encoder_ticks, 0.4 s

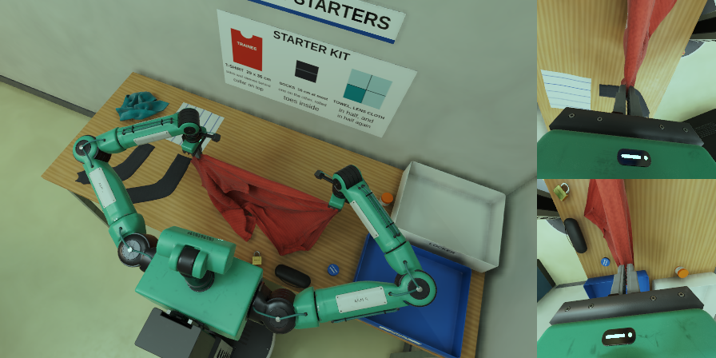R joints 120 60 -100 113 110 -98 -36, 499 -301 1155, 1 1 -100, 100 -1 1, 4. L joints 108 55 -85 112 107 -103 -31, 504 264 1152, 0 0 -100, -100 2 0, 4. Torso joints 633. Base. Camera -90 -242 2303, 45 16 -88, 37 -93 3
3418,2727,908,3334,3299,934,1638,4,3274,2673,1078,3327,3266,872,1692,4,633,0,0,2048

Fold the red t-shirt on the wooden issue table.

3420,2727,901,3337,3297,940,1638,3,3280,2675,1066,3331,3267,880,1690,1,645,0,0,2048
